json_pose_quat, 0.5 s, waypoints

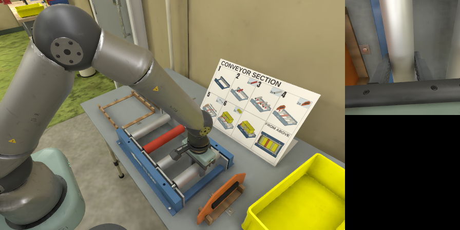R 505 -191 62, 0 0 -100, -2 100 0, 37. Base. Camera 227 -476 657, 42 63 -65, 80 -60 -6
{"arm": {"position": [0.505, -0.191, 0.062], "rotation": [0.000, 0.009, -1.000, 0.001], "gripper": 0.037}, "base": [0.000, 0.000, 0.000]}

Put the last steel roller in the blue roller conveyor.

{"arm": {"position": [0.505, -0.191, 0.050], "gripper": 0.025}}
